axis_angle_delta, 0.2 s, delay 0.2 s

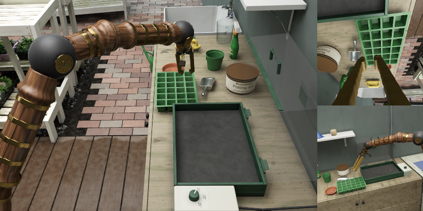R 727 880 181, 9 53 -84, -99 0 -11, 26. Camera 654 -444 983, -4 79 -61, 100 2 -4

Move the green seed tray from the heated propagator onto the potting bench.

position: 3.6 -6.9 6.9; rotation: -0.41 -0.91 -0.07 5.0
